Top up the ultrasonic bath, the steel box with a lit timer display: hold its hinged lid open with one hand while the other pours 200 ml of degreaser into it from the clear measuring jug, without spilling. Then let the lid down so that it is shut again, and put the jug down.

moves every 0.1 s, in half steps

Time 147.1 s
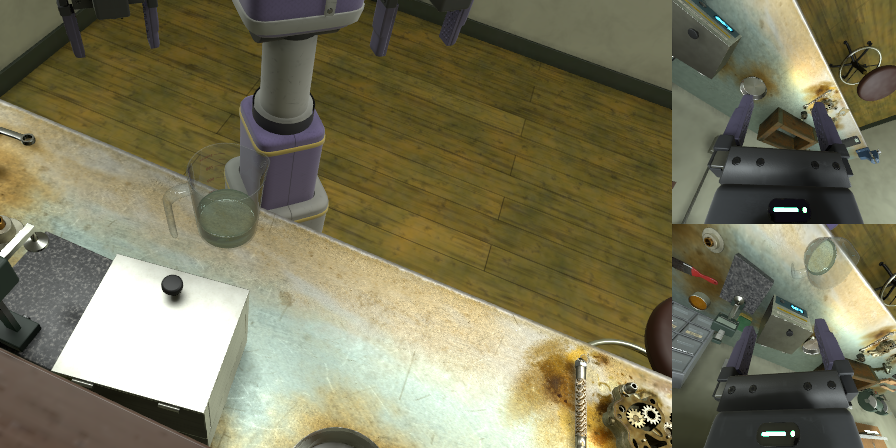C553 R454608381500600500592500539068e420539420 L531584364500600500592500539068e558546414

R502498504 L502500505
R502502504 L502504505
R500512504e493526494 L501512506e498532490
R500524504e489546496 L501524506e501556487
R502536504e490556493 L502538504e501566487
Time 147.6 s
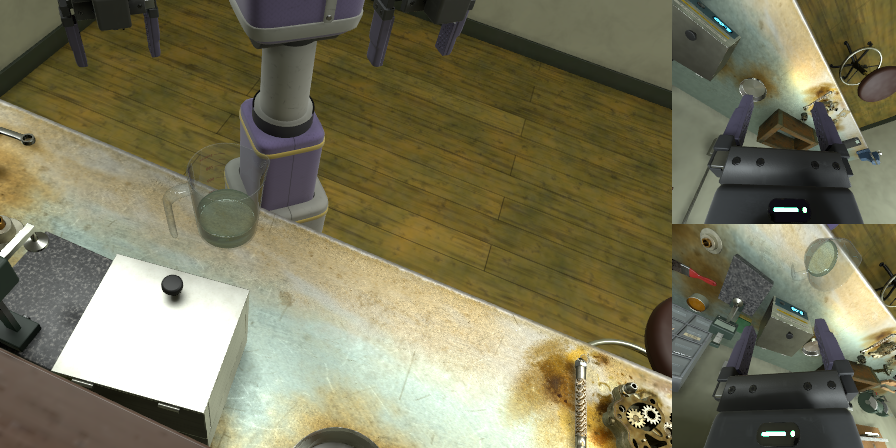C553 R454613381500600500592500539068e419544420 L531589365500600500592500539068e559552413

R502546504e491558491 L502548504e501568488
R502550504e493558490 L502550505e501568488
R502546504e494554492 L502546505e499562492
R500540504e498550495 L501542506e497556493
R501538506e498548495 L501540506e494554492
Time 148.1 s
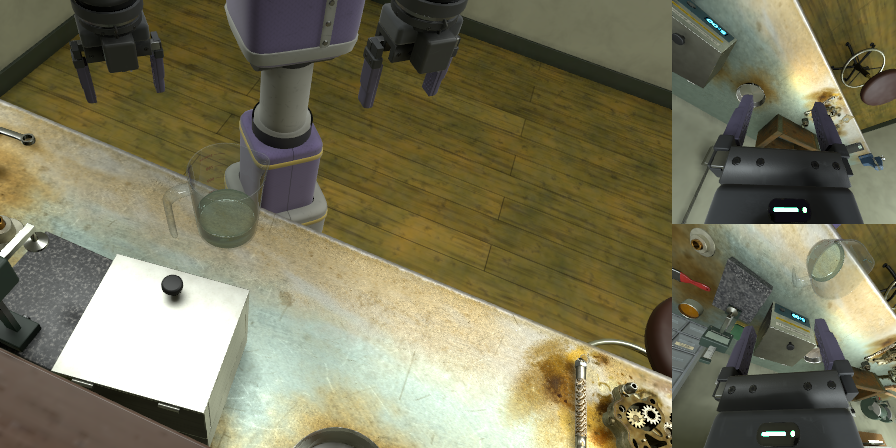C553 R454626380500600501592500539068e417558419 L531602364500600500592500539068e560569411

R501536506e498546495 L501536506e492550493
R502536504e498546495 L502536505e493548494
R501538502e499548494 L502538504e493550494
R502540504e498550495 L502542504e494554492
R500538504e498548495 L500540504e494554492
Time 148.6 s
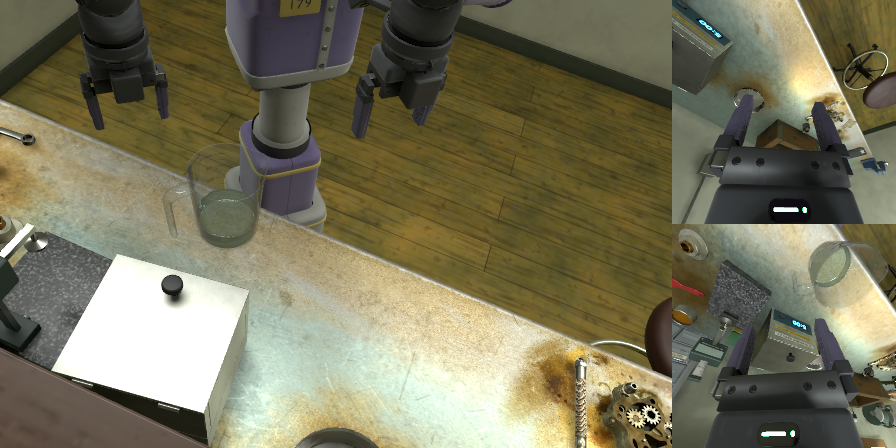C553 R454637381500600501592500539068e417570419 L532613364500600500592500539068e560584409

R500534504e498542496 L501534506e493548494
R500536504e500544496 L501536506e493548494
R502538504e499548494 L502538505e493550494
R502532504e498546496 L502534504e493544494
R502522504e499538498 L500524504e492532497
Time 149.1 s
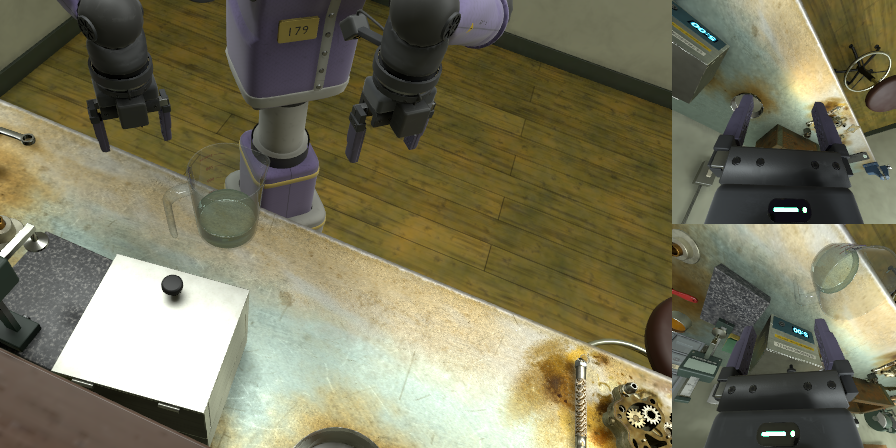C553 R454646381500600500592500539068e416582419 L531622364500600500592500539068e560597408

R500510504e499524498 L501510506
hold
hold
hold
hold
R503502501500488500480
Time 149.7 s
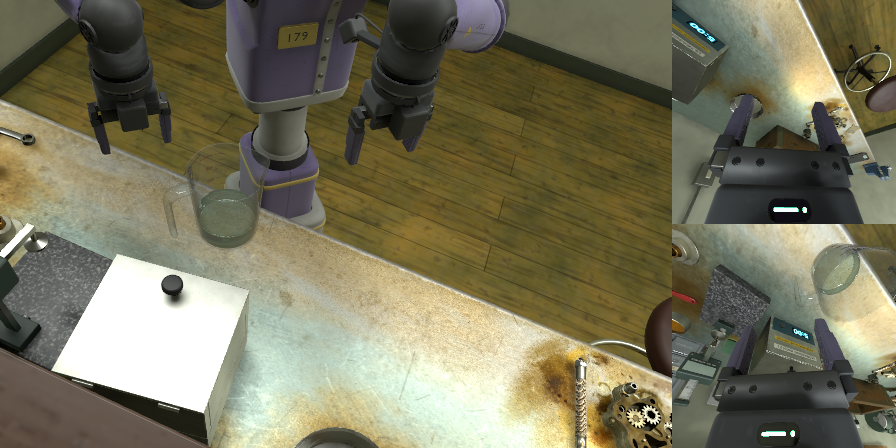C553 R454647381500600500592500539068e416585420 L531623365500600500592500539068e560599408

R505504502500474500500
R510506502500456500500
R513510501498438501500
R515516500498428501500
R516518502500424500500
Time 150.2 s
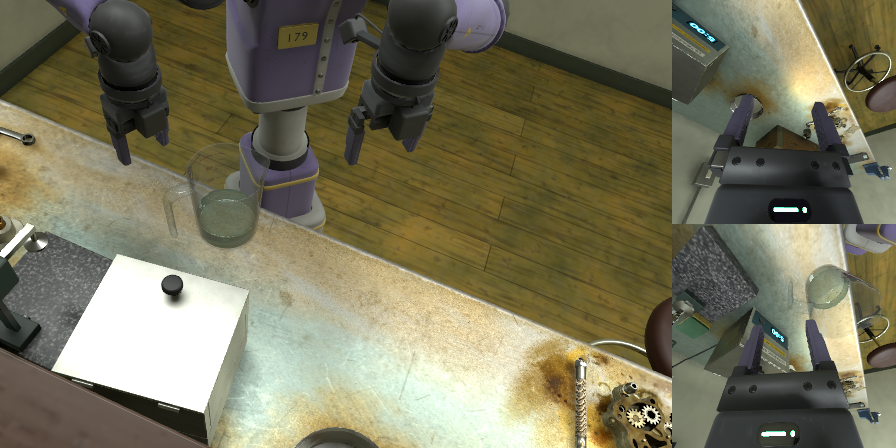C553 R457650380500600500564500577048e415589415 L531623365500600500592500539068e560599408

R516520502500424500500
R515524500500422500500
R515526500500422500500
R516528502500424500500
R516530502499424498500
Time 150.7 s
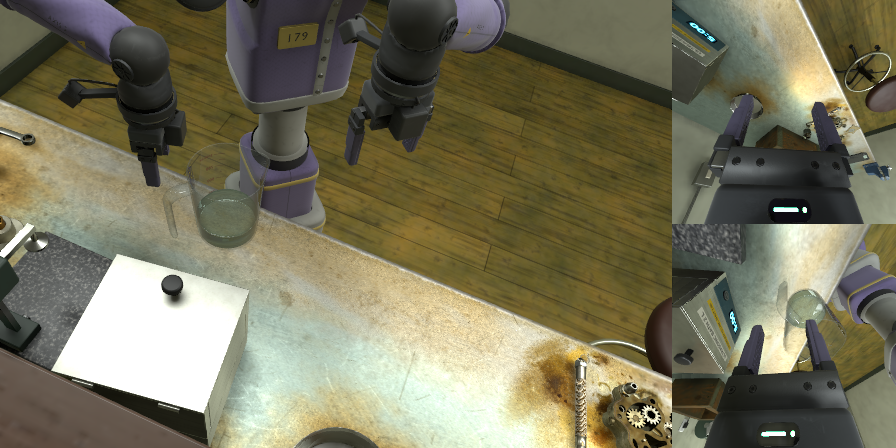C553 R461657379500600501496499600048e415599408 L531623364500600500592500539068e560599408

R513530501499426498500
R512526501498438501500
R510520502498454501500
R505512502500474500500
R502504504500490500500
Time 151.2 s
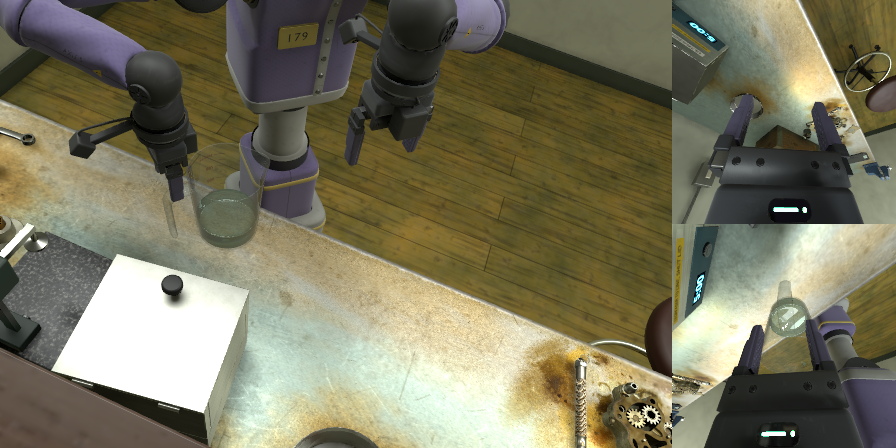C553 R464663378500600500449500586048e415607405 L531623364500600500592500539068e560599408

hold
hold
hold
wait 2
R501498506
hold
